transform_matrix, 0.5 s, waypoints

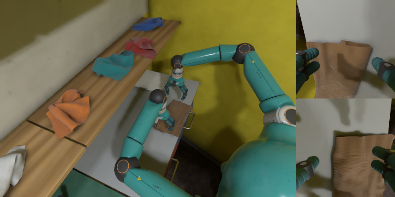R 596 -238 898, 0 1 -100, -96 -29 0, 80, tips 0 -49 145, 12 48 147, -12 48 147. L 516 -18 901, 5 -15 -99, 95 30 1, 80, tips 0 49 145, 12 -48 146, -12 -48 147. Base. Camera 146 392 1659, 52 -47 -71, -72 -69 -7
right matrix: 0.293 -0.956 0.001 0.596 -0.956 -0.293 0.012 -0.238 -0.011 -0.005 -1.000 0.898; gripper: 0.080; thumb: 0.000 -0.049 0.145; index: 0.012 0.048 0.147; middle: -0.012 0.048 0.147
left matrix: -0.292 0.955 0.053 0.516 0.944 0.297 -0.146 -0.018 -0.155 0.007 -0.988 0.901; gripper: 0.080; thumb: 0.000 0.049 0.145; index: 0.012 -0.048 0.146; middle: -0.012 -0.048 0.147
base: 0.000 0.000 0.000

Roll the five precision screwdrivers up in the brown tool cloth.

right matrix: 0.255 -0.967 -0.006 0.591 -0.967 -0.255 0.008 -0.239 -0.009 0.004 -1.000 0.883; gripper: 0.065; thumb: 0.000 -0.041 0.145; index: 0.012 0.041 0.147; middle: -0.012 0.041 0.147
left matrix: -0.263 0.964 0.030 0.526 0.960 0.265 -0.089 -0.023 -0.093 0.006 -0.996 0.887; gripper: 0.078; thumb: 0.000 0.048 0.145; index: 0.012 -0.047 0.146; middle: -0.012 -0.047 0.147
